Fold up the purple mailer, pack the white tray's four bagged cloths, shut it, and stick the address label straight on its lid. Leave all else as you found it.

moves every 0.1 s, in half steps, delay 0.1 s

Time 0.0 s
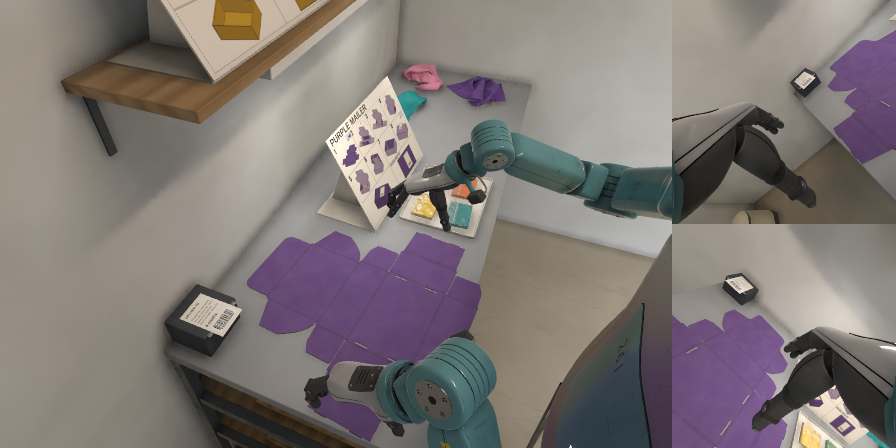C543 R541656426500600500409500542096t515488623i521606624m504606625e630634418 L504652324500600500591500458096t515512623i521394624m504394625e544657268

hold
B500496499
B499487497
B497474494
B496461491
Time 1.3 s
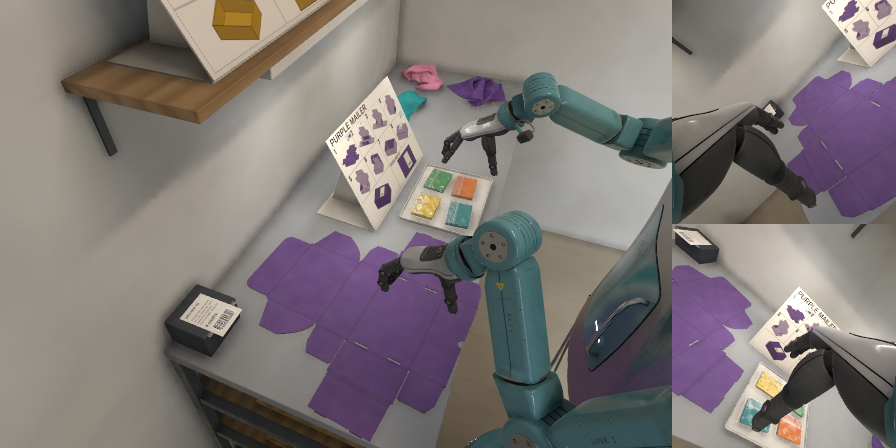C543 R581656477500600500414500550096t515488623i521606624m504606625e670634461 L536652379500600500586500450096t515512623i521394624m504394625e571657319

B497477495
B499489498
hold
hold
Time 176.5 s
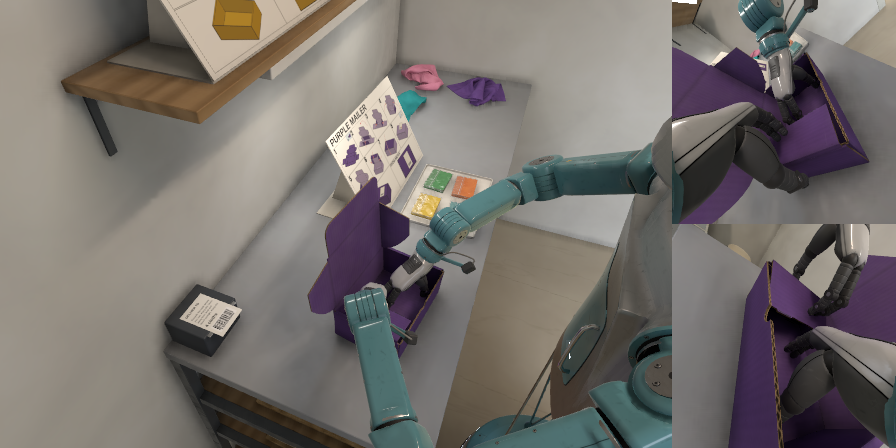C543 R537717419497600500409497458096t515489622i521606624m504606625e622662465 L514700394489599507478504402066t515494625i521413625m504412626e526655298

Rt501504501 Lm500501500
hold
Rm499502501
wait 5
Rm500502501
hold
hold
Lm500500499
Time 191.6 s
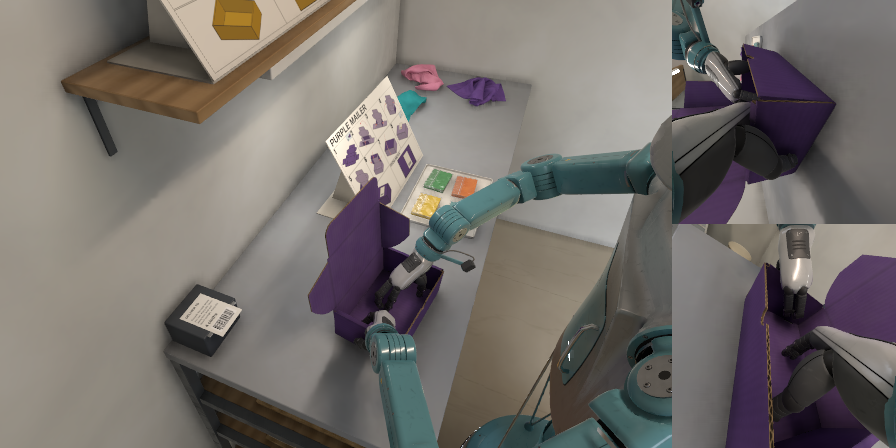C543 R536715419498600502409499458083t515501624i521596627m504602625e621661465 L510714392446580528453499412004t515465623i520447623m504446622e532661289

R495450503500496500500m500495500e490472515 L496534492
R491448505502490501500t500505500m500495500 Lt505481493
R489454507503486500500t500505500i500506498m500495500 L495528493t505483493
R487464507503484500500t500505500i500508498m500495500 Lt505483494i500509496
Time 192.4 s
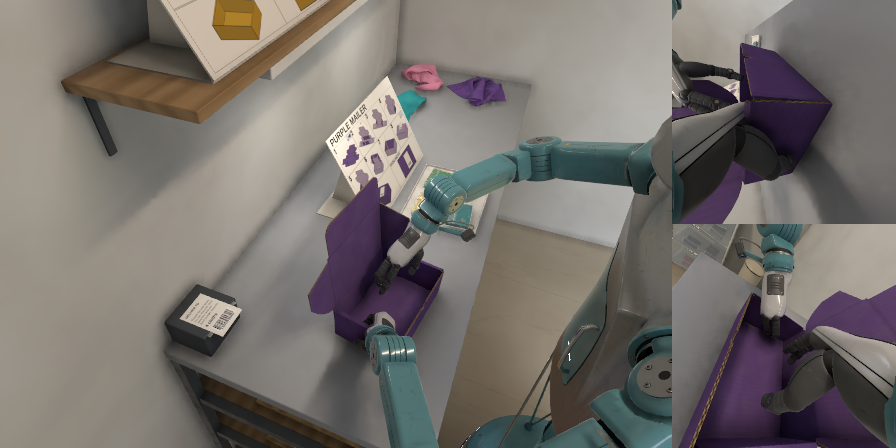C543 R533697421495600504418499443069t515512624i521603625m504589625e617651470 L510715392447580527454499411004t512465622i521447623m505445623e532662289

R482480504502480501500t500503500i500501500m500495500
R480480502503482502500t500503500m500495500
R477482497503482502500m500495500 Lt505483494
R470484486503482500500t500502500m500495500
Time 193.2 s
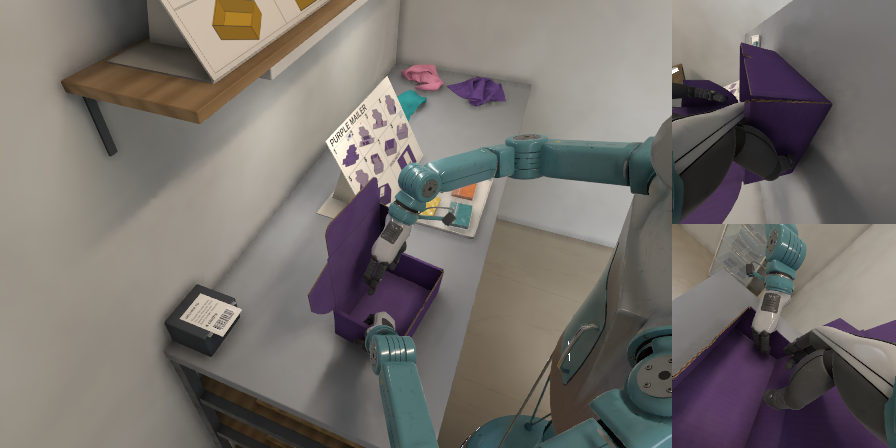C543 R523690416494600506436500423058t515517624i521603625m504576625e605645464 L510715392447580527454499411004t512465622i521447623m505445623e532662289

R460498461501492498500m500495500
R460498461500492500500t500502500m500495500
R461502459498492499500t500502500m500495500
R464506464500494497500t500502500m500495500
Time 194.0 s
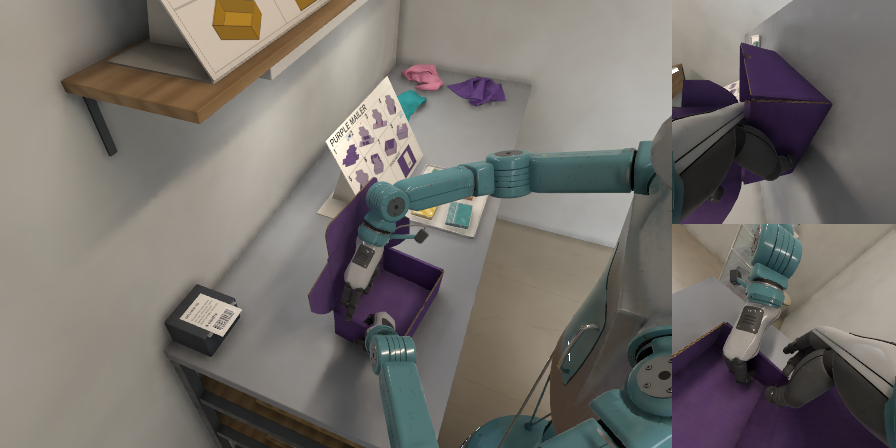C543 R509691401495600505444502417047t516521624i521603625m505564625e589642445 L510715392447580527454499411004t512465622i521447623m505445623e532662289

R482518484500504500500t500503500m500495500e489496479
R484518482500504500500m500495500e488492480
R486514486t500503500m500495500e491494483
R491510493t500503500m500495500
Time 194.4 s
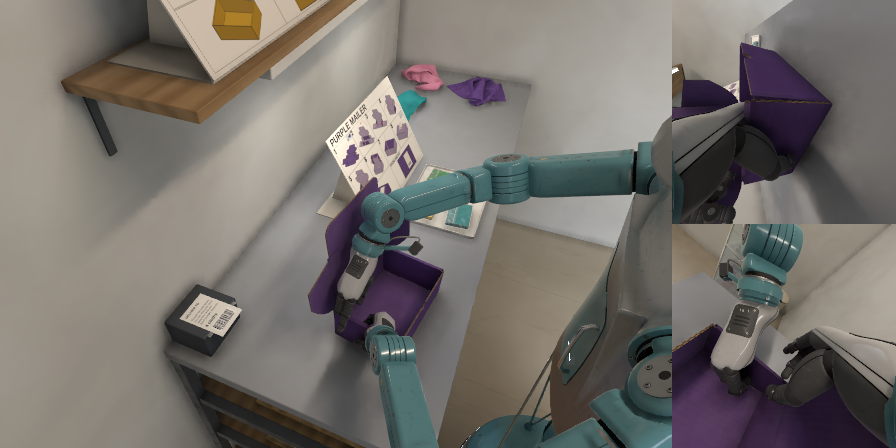C543 R505694397495600505441501419042t516524624i521603625m505558625e587642440 L510715392447580527454499411004t512465622i521447623m505445623e532662289

Rm500495500
Rt500503500m500495500
Rt500503500
Rt499503500
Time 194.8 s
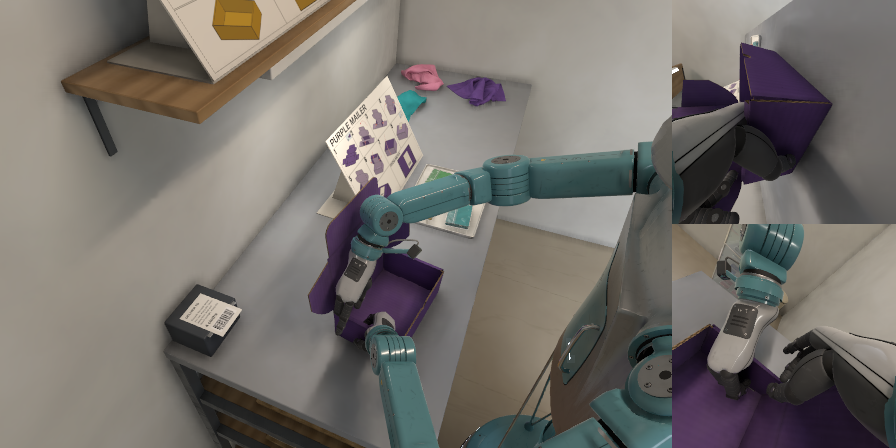C543 R505694396495600505441501419035t516527624i521603625m505552625e586642438 L510715392447580527454499411004t512465622i521447623m505445623e532661289

Rt499503500
Rt500503500
R497502500t500503500
Rt500503500
Rt500503500
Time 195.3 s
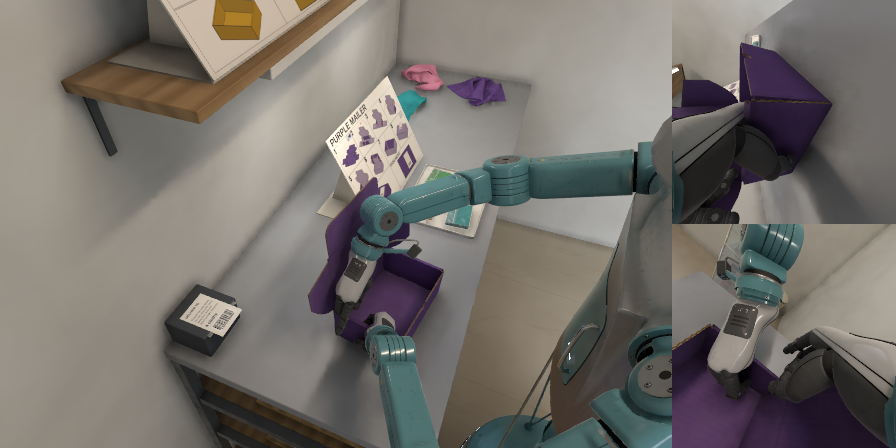C543 R505694396495600505441501419031t515531624i521603625m505551625e586642438 L510715392447580527454499411004t512465622i521447623m505445623e532661289

Rt500503500
Rt500503500
Rt500503500
Rt500503500
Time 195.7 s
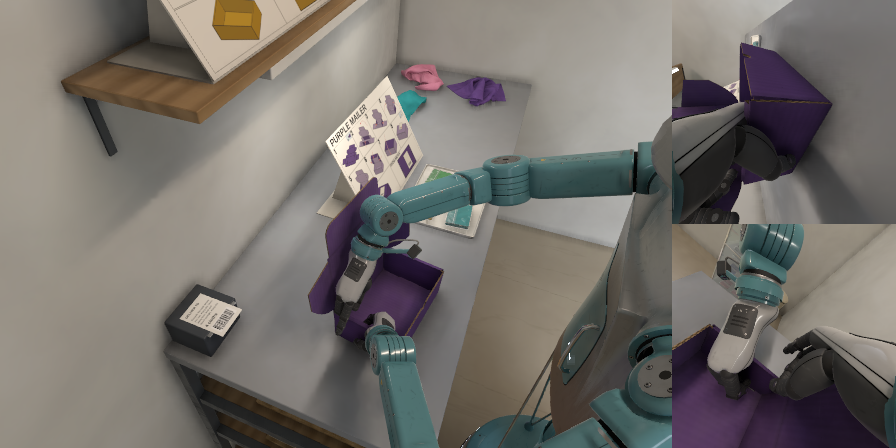C543 R505694396495600505441501419027t515534624i521603625m505551625e586642438 L510715392447580527454499411004t512465622i521447623m505445623e532661289

Rt500504500
hold
Rt500504500
Rt500503500
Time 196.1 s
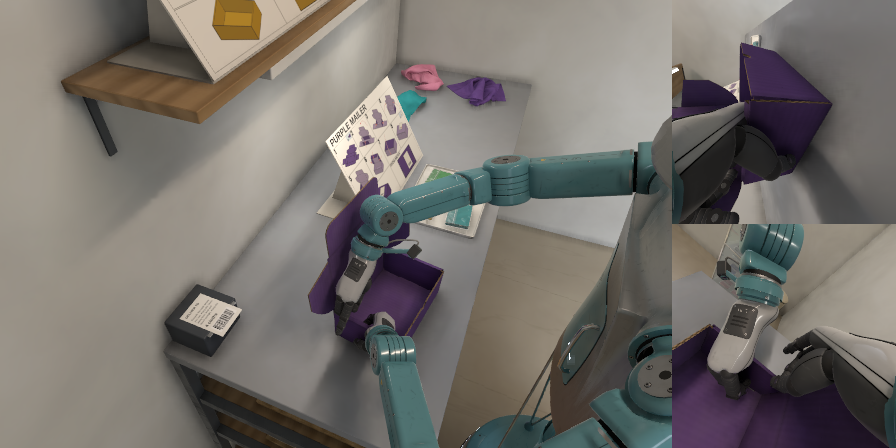C543 R505694396495600505441501419023t515539625i521603625m505551625e586642438 L510715392447580527454499411004t512465622i521447623m505445623e532661289

Rt500504500
Rt500503499i500498501m500498500
Rt501515494i500489503m500494498
Rt499501500i500499500m499500500
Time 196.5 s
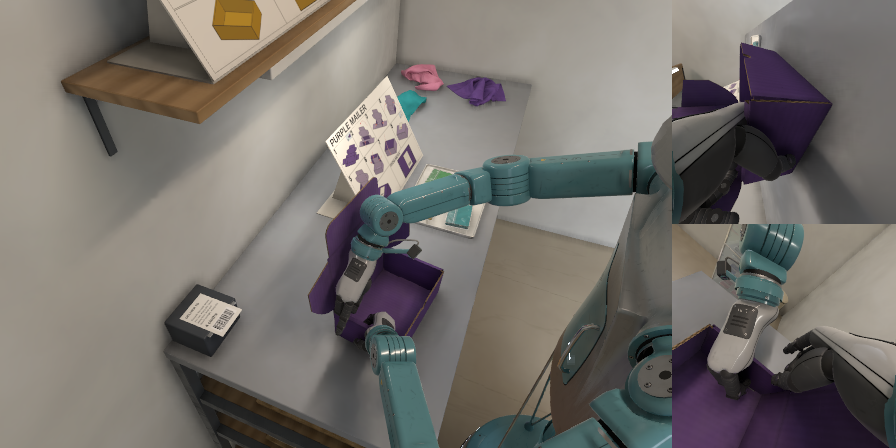C543 R505694396495600505441501419020t516542625i521602625m505551626e586642438 L510715392447580527454499411004t512465622i521447623m505445623e532661289

Ri500499499m500501500
Ri500504498
Ri500503498
hold
Rt499499500
Ri501504498
Rt500507497i500502500m500497499
Rt502518491i500494501m500493496
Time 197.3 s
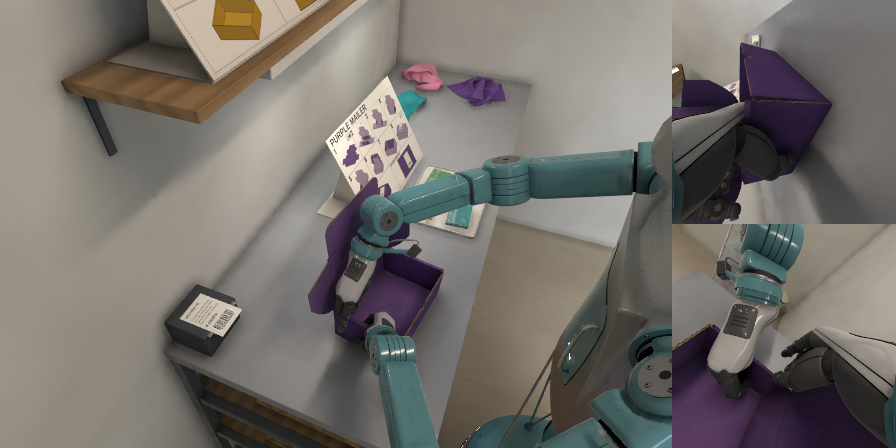C543 R505694396495600505441501419013t516544624i521595627m504550625e586642438 L510715392447580527454499411004t512465622i521447623m505445623e532661289

Rt502522488i500489501m500491495
Rt498493503i500507498m500502501
Ri500507497
Rm500506503
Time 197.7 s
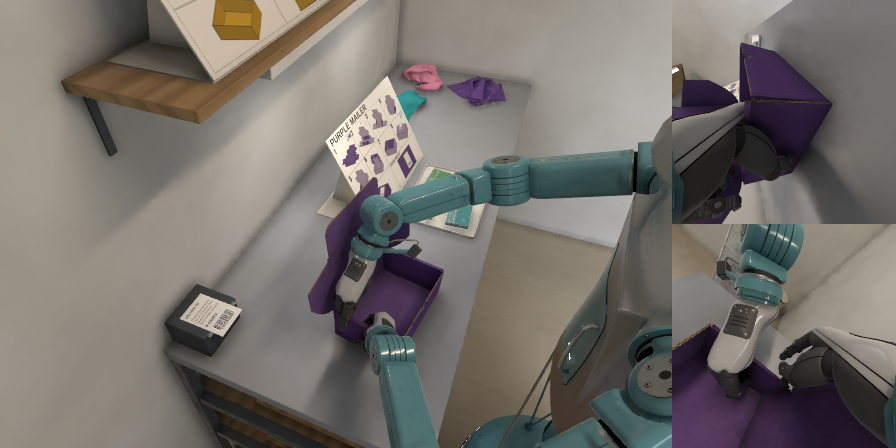C543 R505694396495600505441501419000t517560617i521589628m504544622e586642438 L510715392447580527454499411004t512465622i521447623m505445623e532661289

Ri500500499
Ri500496500
Ri500495500
hold
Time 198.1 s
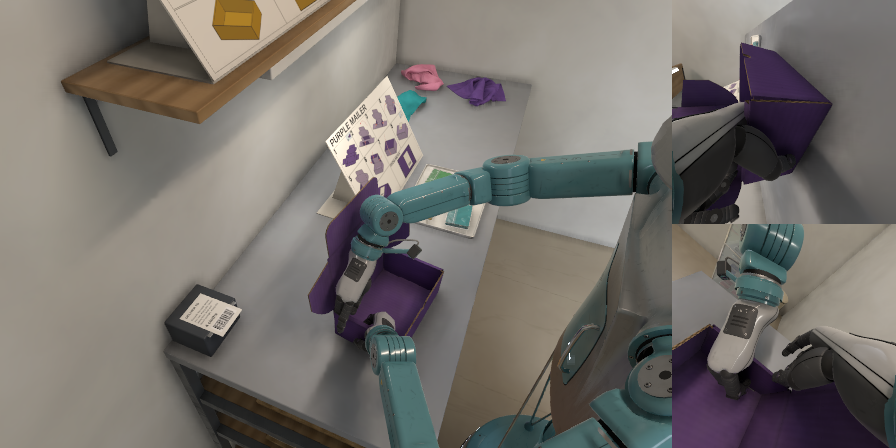C543 R505694396495600505441501419012t516545624i521595626m504549625e586642438 L510715392447580527454499411004t512465622i521447623m505445623e532661289

Ri500496500
Ri500496500
Rt499499500i500496500
Ri501496500
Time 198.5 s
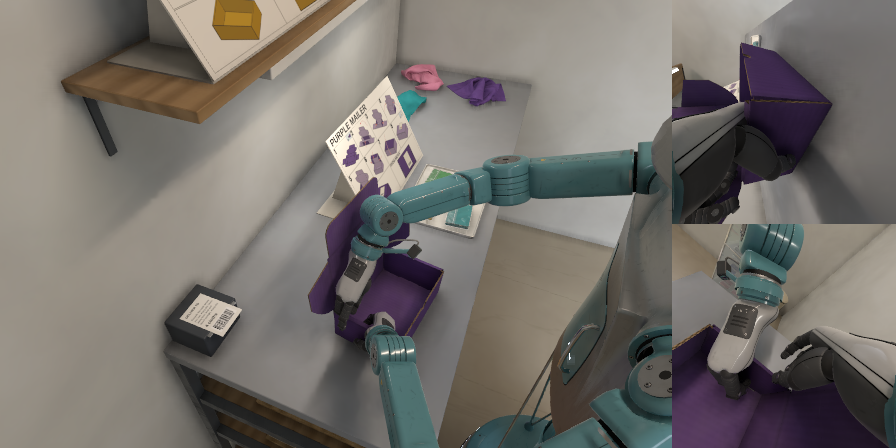C543 R505694396495600505441501419010t516544624i521588625m504550625e586642438 L510715392447580527454499411004t512465622i521447623m505445623e532661289

Ri501496500
Ri500495500
Ri500495500
R499500502i500495500 L497524495t502492497i499505498m500503499
R502498501497500500500i500495500 L497518495t500499500i500501500m500501500
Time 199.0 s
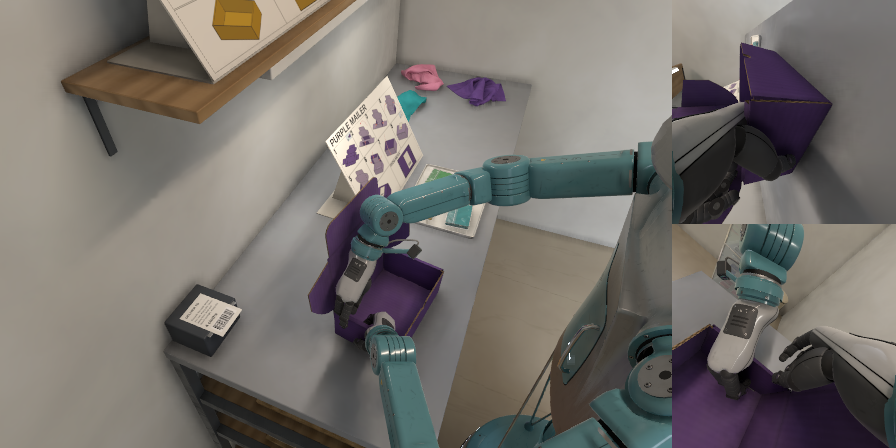C543 R505694396495600505441501419007t516544624i521581625m504550625e586642438 L510715392447580527454499411004t512465622i521447623m505445623e532661289

R502498501i500495500e503496512 L497514495t500499500i500501500m500501500
Ri500495500 L495510496t501499500i500501500m500501500
Ri500495500
R498500499i500495500
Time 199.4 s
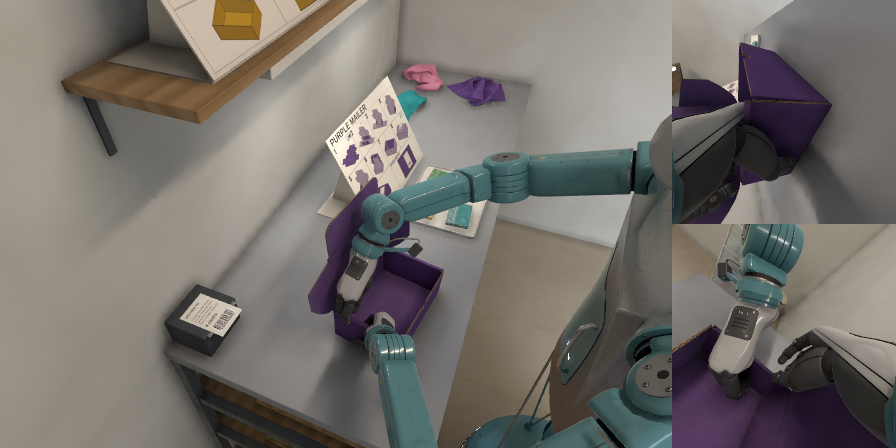C543 R505694397495600504441500419004t516544624i521575626m504550625e586641440 L510715392447581526454499411006t511466622i521445624m505444624e532661290

Ri500495500 Li500502499
Ri500495500 Lt501497499
Ri500494500 Lm500502499
Ri500494500
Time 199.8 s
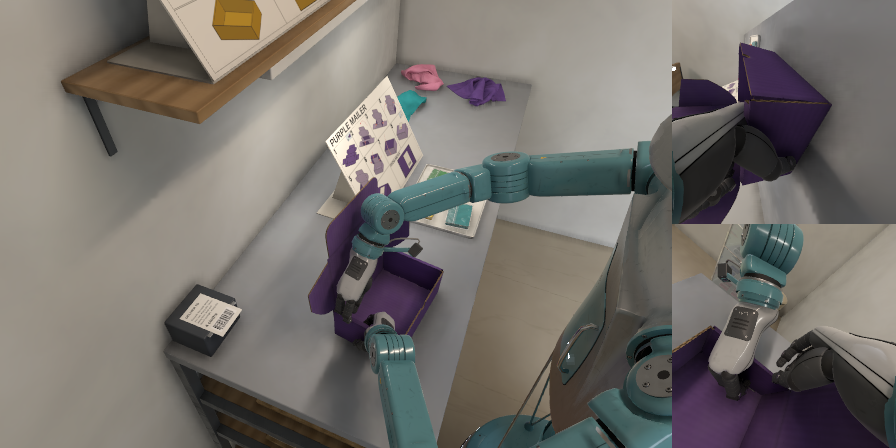C543 R505694396495600504441500419000t516544624i521568626m504550625e586641440 L510715392447581526454499411006t511466622i521445623m505444624e532661290

Ri500494500 Lt504501501i500497501m500499501
Ri500494500 Lt504497501i500499501
Ri500494500 Lt504496500i500501500
Ri500494500 Lt501495499m500502499
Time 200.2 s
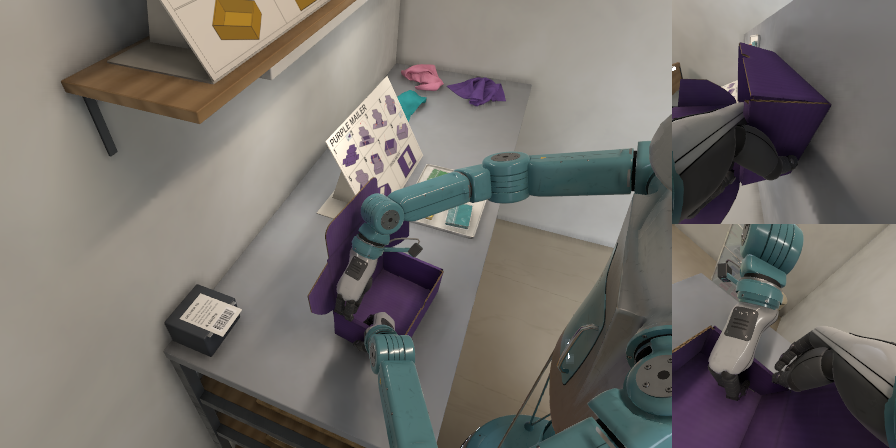C543 R505694396495600504441500419000t516544624i521562626m504550625e586641440 L510715392447581526454499411008t514466623i521444624m505443625e532661290

Ri500494500 Lt500497500
Ri500494500 Lt499499500i500500501m500502500
Ri500493499 Lt499500500i500499500m500501500
Rt499502500i500497499 Lt500501500i500499500
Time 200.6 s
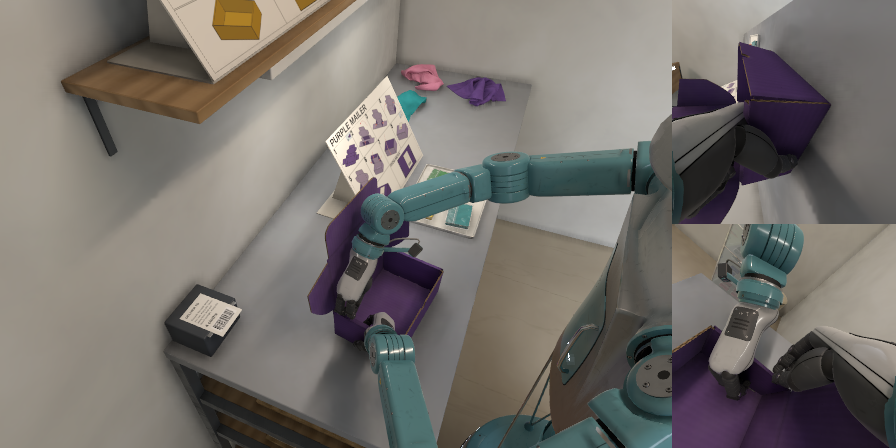C543 R505694396495600504441500419000t516543624i521555626m504550625e586641440 L510715392447581526454498411007t514466623i521444625m504443625e532661290

Rt500504498i500497498m500499499 Li500499500
Lt501501500
Lm499500500
R500500500t500503499 Li500499500
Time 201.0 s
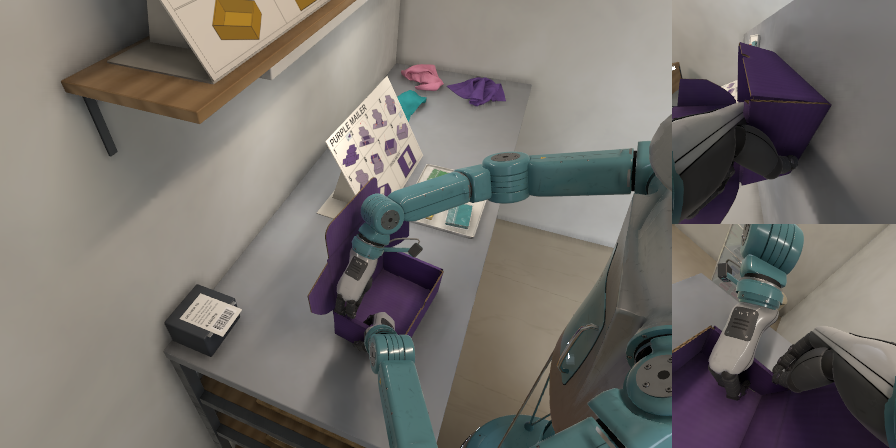C543 R505694396495600504441500419000t516544624i522554625m504550625e586641440 L510715392448581526454498411009t514467624i521443625m504443625e532661290

hold
Lt501501500
Lm501500500
hold
R500504500 Lt500499501i500497501m501496501
R500510500500494500500 Lm500495501
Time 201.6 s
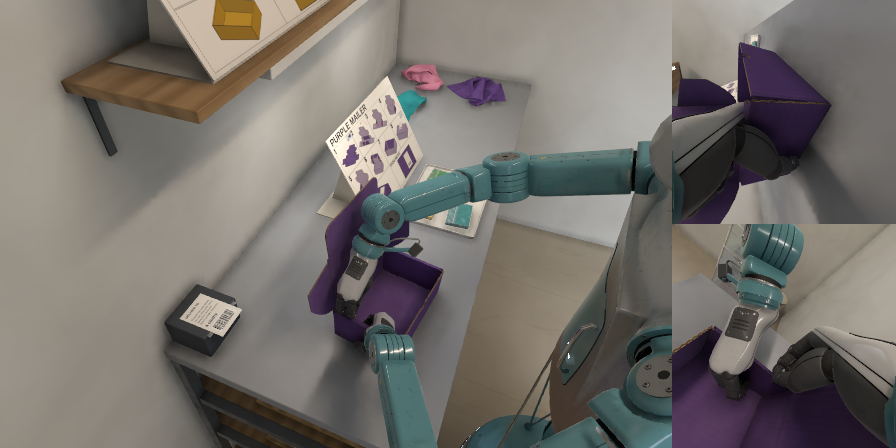C543 R505694396495600504441500419000t516544624i522554625m504550625e586641440 L510715392448581526454498411011t515468624i521442625m504442625e532661290

R500516500500490500500e495498491 L497510498m500496500
R498516499500492500500e496496492 L497512498
R497516500m500498500e497498495 L498516496m500500499
R499524502e498502496 L497520498m500501500
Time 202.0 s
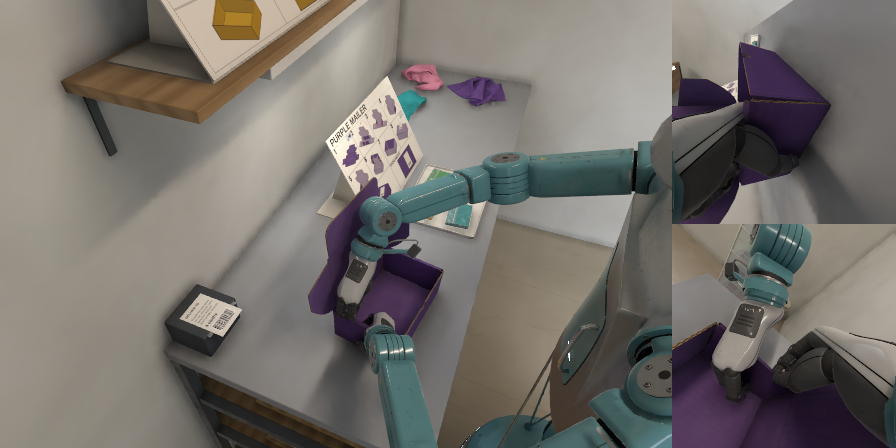C543 R505696396494600503445499416000t516543624i522553625m504549625e586641439 L510716392448581526454499411014t515467625i521439626m504438625e532661290

R500530503m500499500e500504497 L495524496i500501499
R501536506e501508496 L495528496m500501500
R502540507m500501500e501510496 L495530496
Ri500501501 L494530495
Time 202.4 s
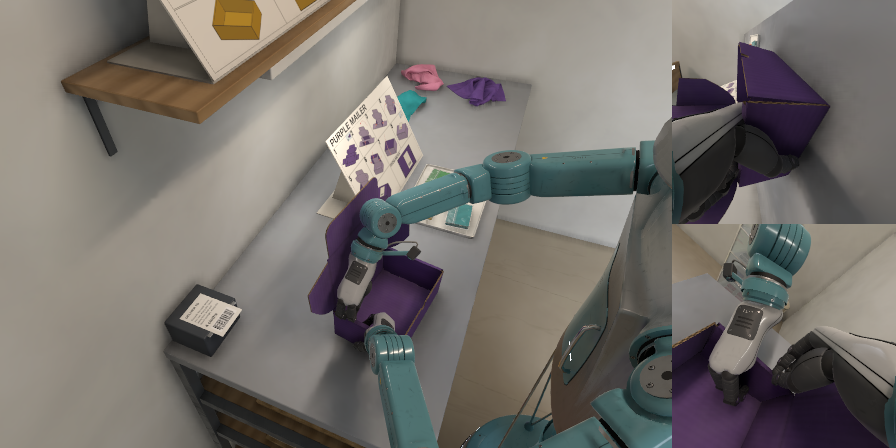C543 R505696395493600502445498416000t515542624i521551623m504548624e585640438 L510716392448582526454499411014t515468625i521439625m504438625e532661290

R503540510i500502501 L494530495
Rt500504499 Lt501499499
hold
Rt500504498i500503502 Lt501498499i500500501
hold
R503542510 L494530495
R503546510504506495500 L494536495
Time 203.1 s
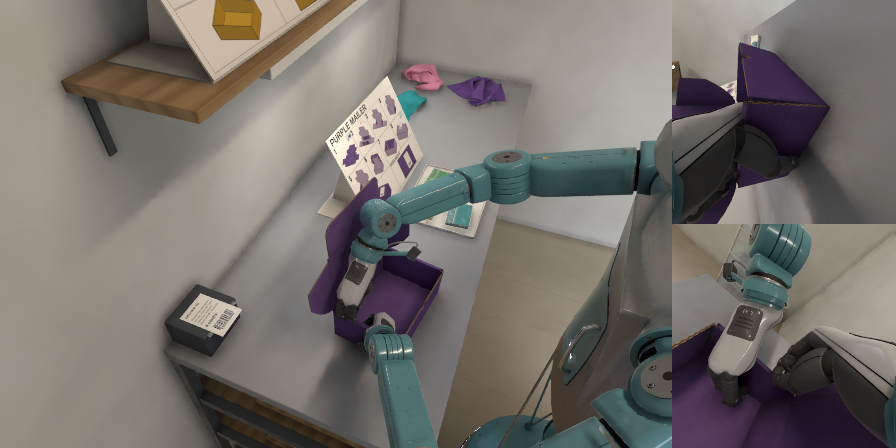C543 R505696395493600502445497416000t515541624i521550623m504547624e585639438 L511716392449582526454499411014t515468624i521440625m504439625e532661291

R504550511502510497500t500504499i501504502 L492542494t502497500i500498500
R504550511504508498500i501505502 L492542494
L492542494i501497501
Rt500504498
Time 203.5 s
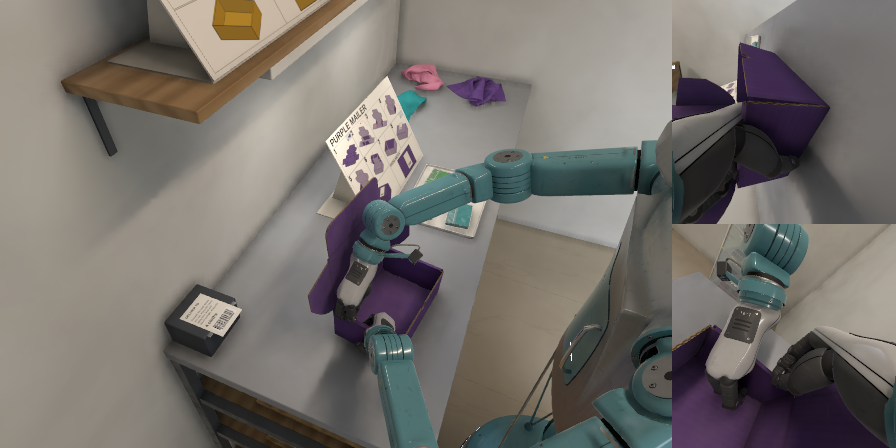C543 R505697395492600502441496419000t515540624i521549622m504547623e586640439 L511716392449582526454499411014t515468625i521440625m504439625e532661291

Rt501511496i500502501m500500501 Lt501496500
Rt502523491i499494498m500497499 Li501497501
Rt503526489i499492497m501496498
Rt503522491i499494498 Li501496501
R504550511t503520492m500498499 Lt501495499
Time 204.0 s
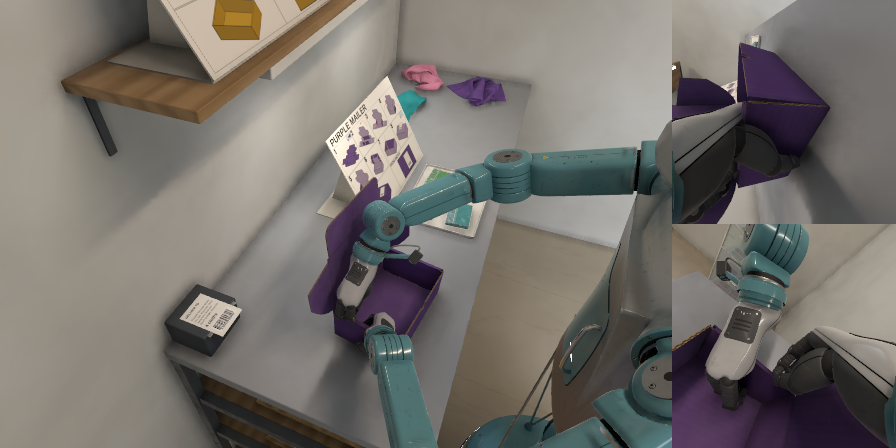C543 R505697395492600502441497419000t514543624i521549622m504546623e586640439 L510716392449582526454499411014t515468625i521441625m504439625e532661291

R504552511t503521491i499493498m500497499 L492544494
R504552514t503523491i499492498 Lt501495498i501496501
Rt504524490m500497499
R504554514505500494500t504525489i499491497m500497498 Li501495501
Rt504527488i499490496m500496498
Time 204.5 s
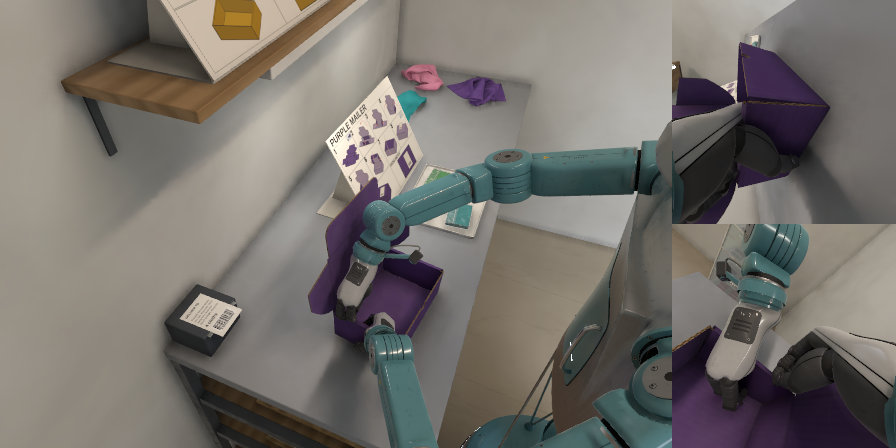C543 R505697395492600501441496419000t514542624i520548623m505546623e586640439 L510716392449582526454499411013t515468625i521440625m504439625e532661291

hold
Rt505528487i500489495m501496498 Lt501495499i501495502
R503552515t505529486m501495497 L494542495t500498499i501499501m500503500
R504548514t504524489i499492496m500497498 L494532495t500497499i500499500m500501500
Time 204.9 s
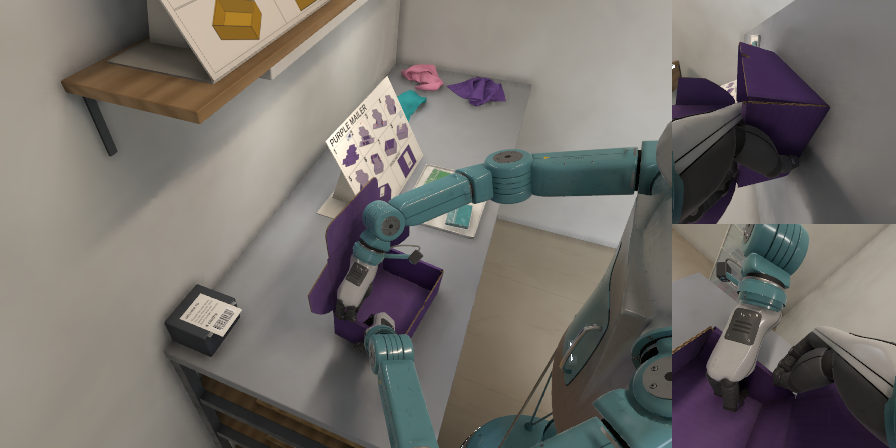C543 R505697395492600502441497419000t514543624i521548623m504546623e586640439 L510716392449582525454499411013t515468624i521440625m504439625e532661291

R509542512t502518492i496496498m500497499 L493522492t501493498i500501499m500501499
R509536512t502512496i496499500m500498500 L492512494t501490498i500504499m500502499
R504532514t502508497i498500500m500500501 L492504497
Rt502510497i498498500 L494502498m500503499
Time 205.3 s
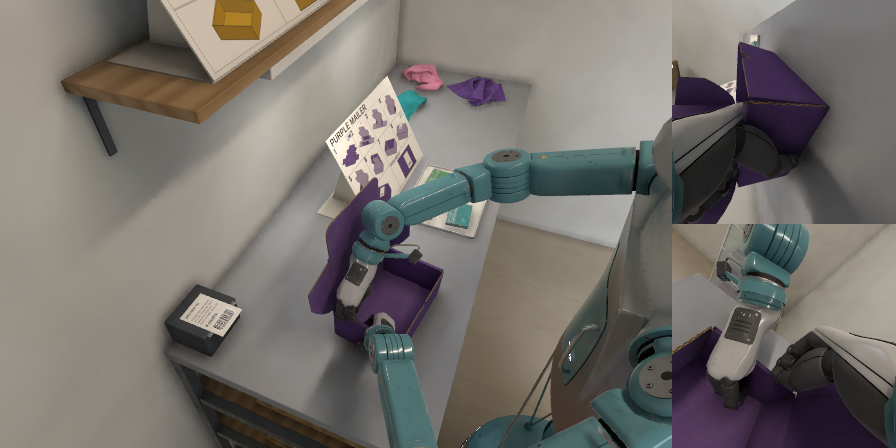C543 R505696395494600502441498419000t514545624i522549623m505547624e586640440 L510716392449582525454498411012t515466624i521440625m504439625e532661291

Rt503511496 L494502498
R500532513
Rt503510496 Lt500493498i499505498m500504498
Ri500499500
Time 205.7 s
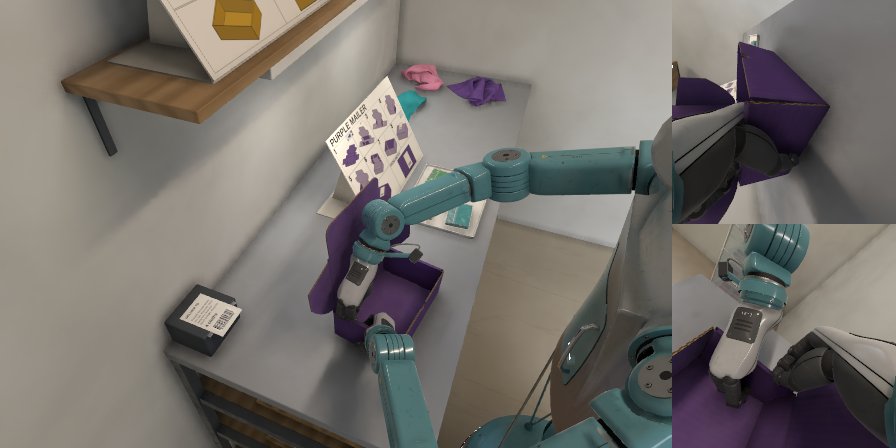C543 R505696395494600502441498419000t513544624i521549623m504547624e586639440 L510716392448582525454498411011t516465624i521439625m504439625e532661290

hold
Rt503510497
hold
hold
Rt502509497
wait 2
R500524513t503512495i499498499m500499499 L494502498t499492497i500506498
R500518513t504521491i499492497m500497498 L494500498t499491497
R501512511t504525488i498488494m501494496 Lt499490497i500508498m500505498
R500508510 Lt499489497
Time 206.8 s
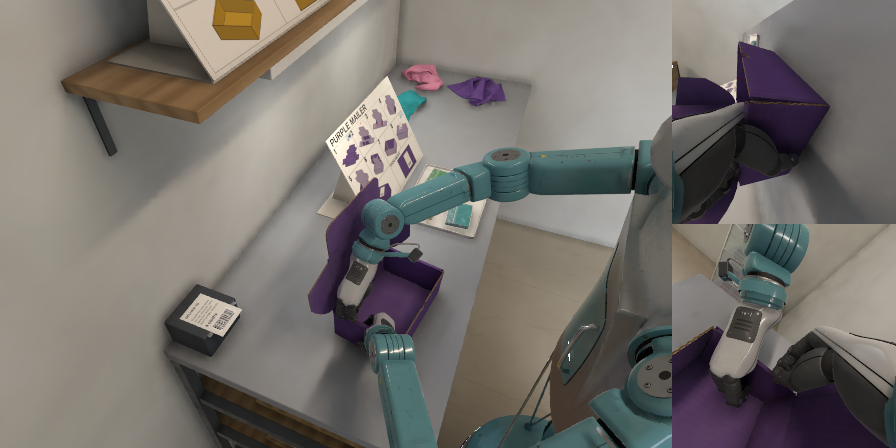C543 R505696395494600502441498419000t514545624i522550624m504548624e586639440 L510716392448582525454498411010t516465624i521440625m504439625e532661290

Rt505524488i499486493 L498500499
Ri501484492m500493496 Lt499491497m500504499
Rt505525487 Lt499493498i500503499m500503500
R503508502 Lt499496498i500502499m500502500
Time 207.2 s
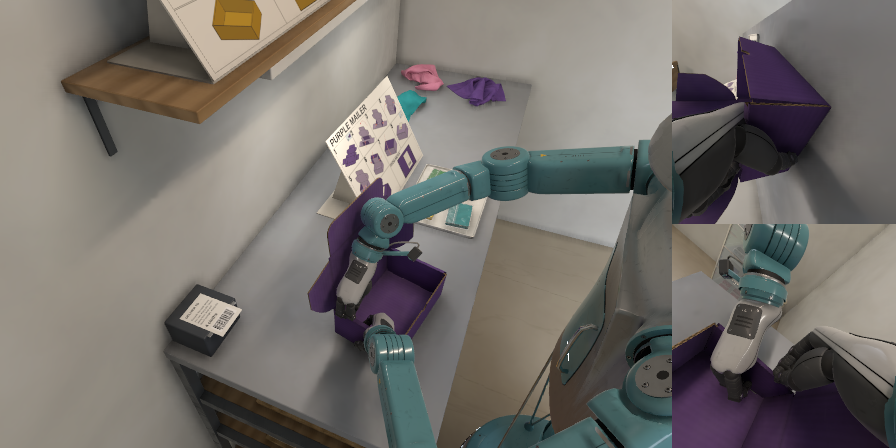C543 R505696396494600503441499419000t514547623i521552624m505548624e586639440 L510716392448581525454498411006t515463624i521443624m504441625e532661290

Ri499485493 Lt499497499i500501500m500501500
Rt505520490i500487494m501494497 Lt498499500i499500500
Rt503512494i500493497m500497499
Rt502503497i499498499m500499500 Lt499499500m500501500
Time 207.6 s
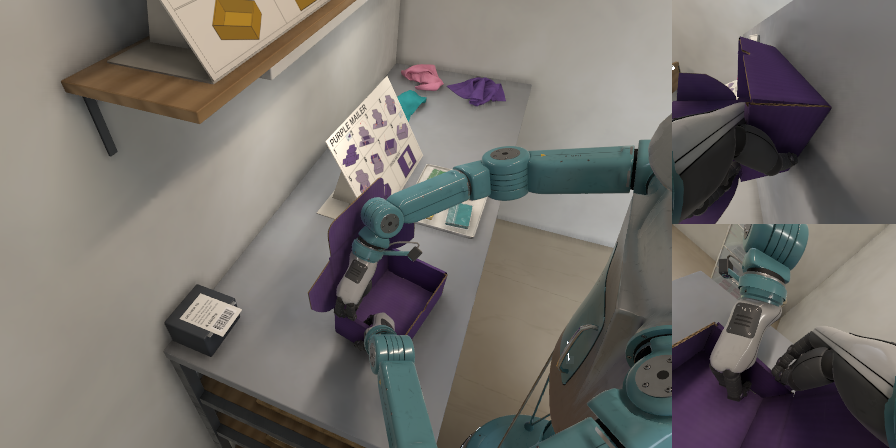C543 R505696396494600503441499419000t514549622i524550624m503548624e586639440 L510715392448581526454498411008t515464624i521442625m504440625e532661290

R503510502t500496500i498503501m500502501 Lt500500499i500499500
R500516503501494498500m500502501 Lm500500499
R500522503501490498500i500503501 L497504500t501501500
R499528504503492500500 Lt501499500m500502499
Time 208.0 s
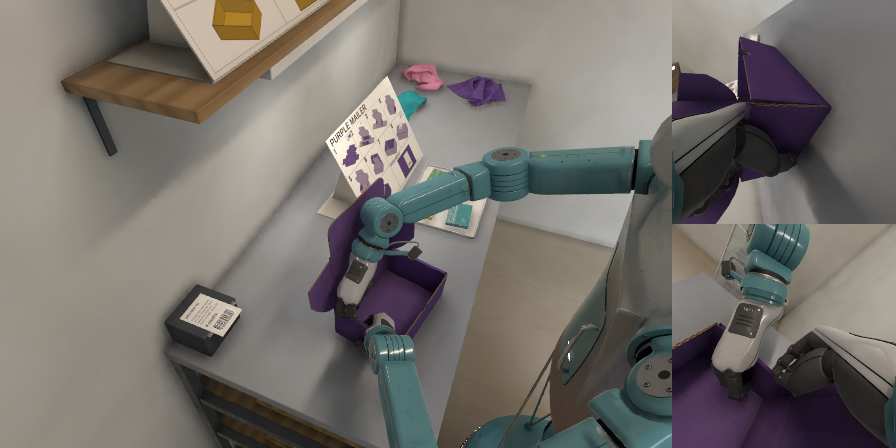C543 R505696396494600503444499417000t513544622i522551624m503548624e585639439 L510715392447581526454498411009t514464624i521441625m504440625e532661290

R501534506i501504502 Lt501495499i500503499m500503499
R502538507t500500499m499503502 Lt501491498i500505499m500504499
R502540507m499504502
Rt500500499 Lt501495499i500503499
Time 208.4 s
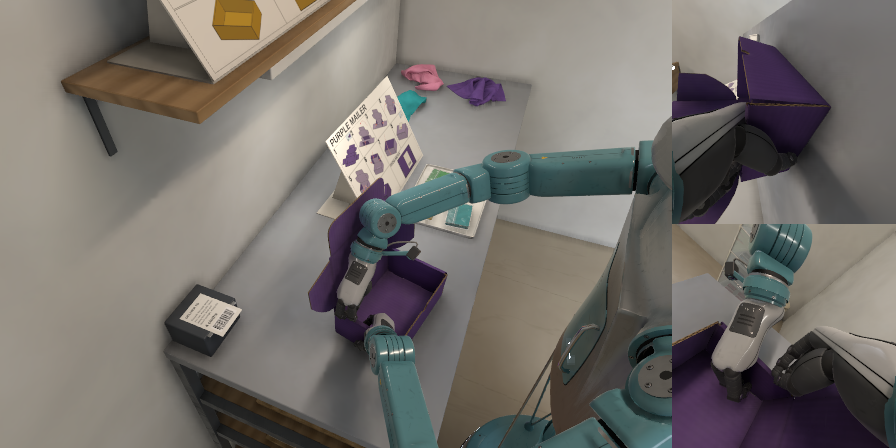C543 R505697395493600502445498416000t513543622i522549623m503547623e585640438 L510716392447581526454498411006t515463624i521442625m504440625e532661290

R503540510i501507503 Lt501496499m500503499
R503540510 Lt501498499i500501499m500502499
Rt499500500i502508504m498505503 Lt501499500i500500499
Ri502509504 Lt501500500i500499500m500501499
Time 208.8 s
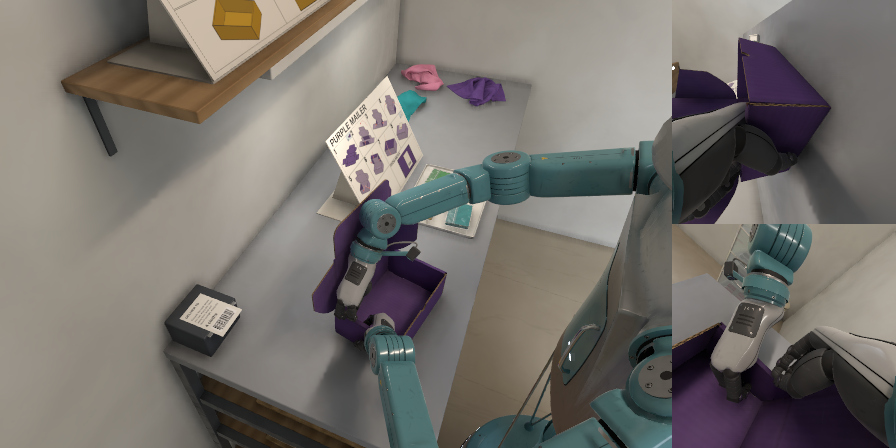C543 R505697395494600502445498416000t513542622i522548623m503547623e585640438 L510716392447581526454498411007t515463624i521442624m504440625e532661290

Lm500502499
Rm499506503 Lt501498499i500501500m500503499
R504538511t499499500i503511504m498506503 Lt500498499m500502499
R503528510t499485503i504521507m497517506 Lt500499500i500501500m500501500
R504512511t498464504i504543506m497541508 Lt500501500i500499500m500499500
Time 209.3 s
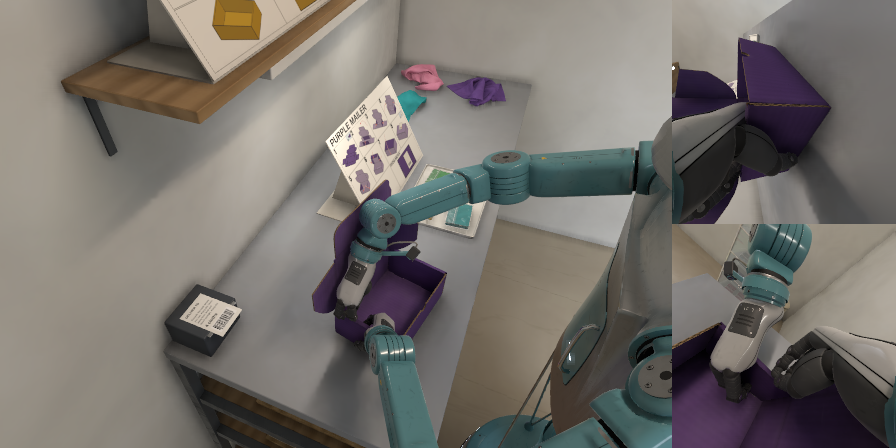C543 R505696395494600503445499416000t512539623i523549624m502551625e585639438 L510716392447581526454498411008t515464624i521442624m504440625e532661290

R510492513501502498500t500447499i505555501m498554503 L497500500t500502500i500498500m500498500
R516474515500506500500t502457496i502548496m502539498e511482541 L499498502t500503500i500497500m500497500
R530464529502512501500i497525493m503519496 L498496499t500503500i500497500m500497500
R549482544500516500500t502492498i496512497m503509497 L500492500t500507500i500494500m500495500
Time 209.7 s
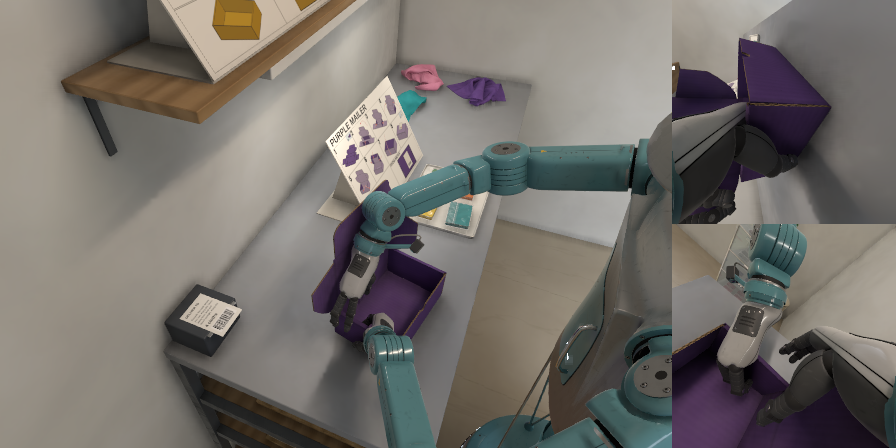C543 R509692400494600504441500419096t513488622i525601626m501603628e588636447 L509715391447581526454498411014t514467624i521439625m504437625e532661289

R556494552497518500500i497506498m502505498 L499486502499500494500t501513501i500488501m500490500
R558494553497520500500m501503498 L496476502499502489500t501517501i500483501m500485500
R559494551498520499500t501501501i499500500e555486569 L496462502499504482500t500518500i500481501m500484500
R556494549500520500500 L494450501499506476500t500518500i500481500m500482500e471454505
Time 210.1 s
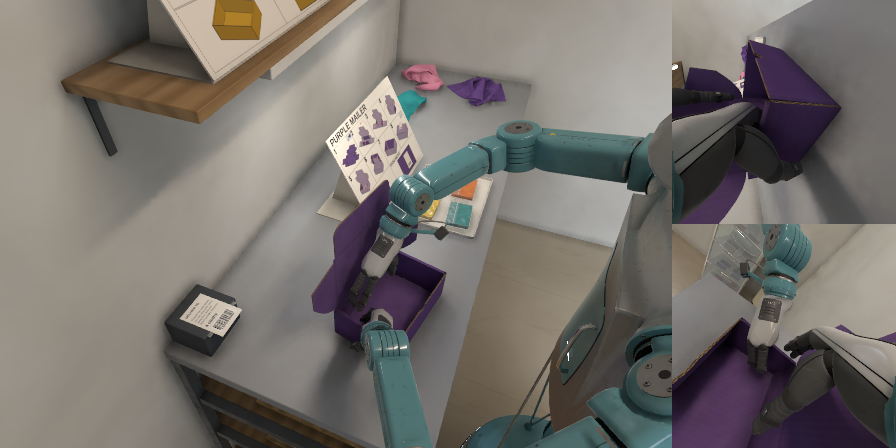C543 R520690409494600504432499427096t514486622i522607624m503607626e598636460 L509711392452584526453500412041t515481625i521424626m504425625e530659289

R543494542500516500500 L491446498498506473500t500518500i500481500m500482500
R530496529498512499500t501501500m501500500 L488448496498504473500t500518500i500485500m500482500
R522504515498508499500i499499501m501499500 L486454486501502473500t500517498i500486498m500481499
R518512504500508497500 L479454478504498472500t500512498i500491498m499484499
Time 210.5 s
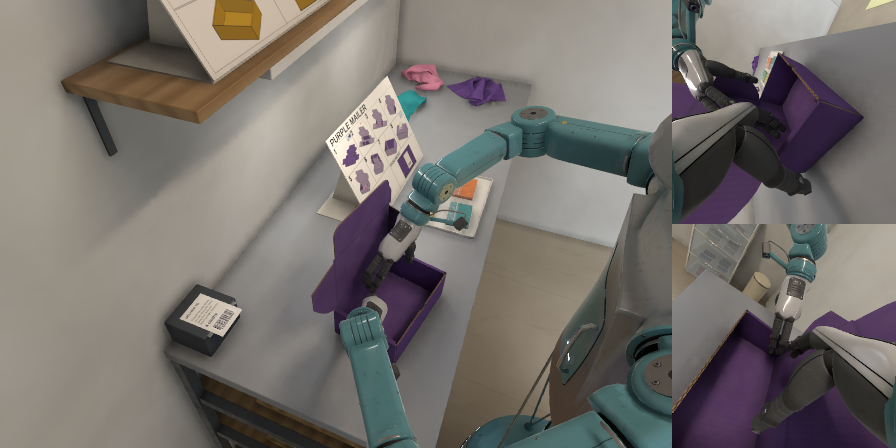C543 R528689417494600504424498436096t515487623i521608623m504607626e608633471 L508701391470592526451508413086t515503625i521401626m505403626e525650290

R513512503500512497500 L476466466505494474500m500492499
R517514501498516496500 L474476459507492478500m500499500
R519516502498518496500 L473482456508490481500m500502500
R520518503497518498500 L473484456508488481500
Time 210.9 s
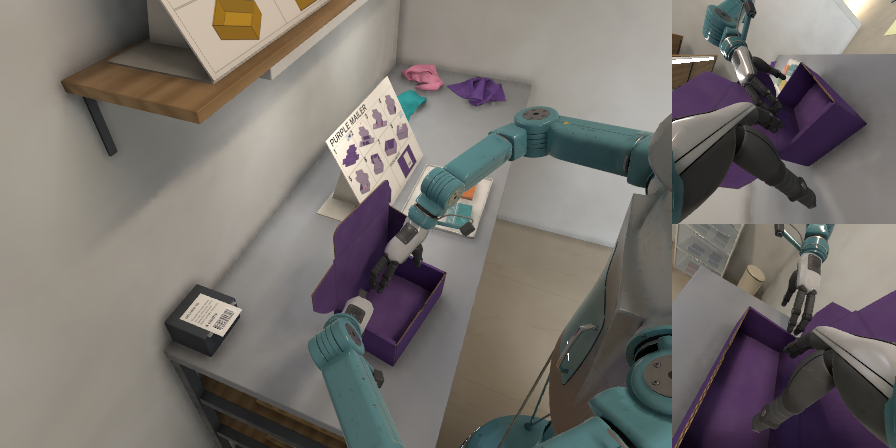C543 R533692418497600503417499445096t515487622i521604625m504606626e611635473 L503693382487594530458522412096t515513623i521394624m504392625e526647284

R520520503497518498500 L472484455508488481500
R520524500497516498500 L472484455508490481500
R517530501497516498500 L473484456508490481500
R514538501497514498500 L472486458509490482500
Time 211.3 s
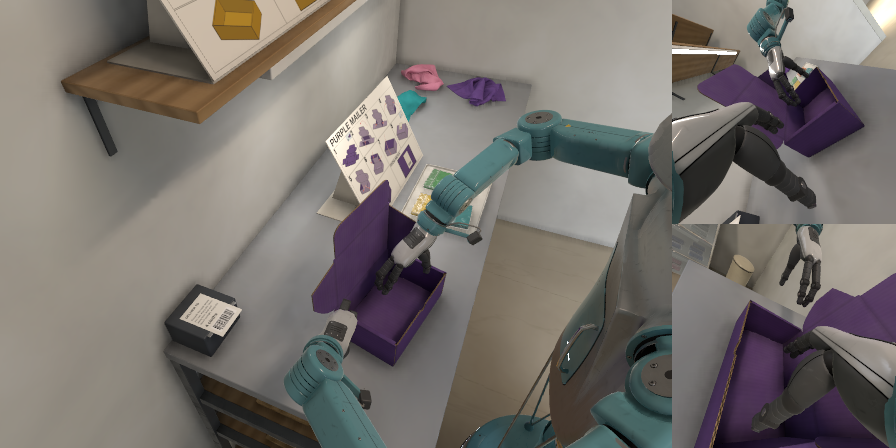C543 R536696418498600501411499455096t515487622i521604625m504606626e614638474 L498689374497594534468531411096t515513623i521394624m504393625e528647279

R510540500500508497500 L467488461511488483500
R507542501501504498500 L461488469514488483500e502500494
R503540500500504500500 L457496487518490484500
R503536500 L455502505521492489500
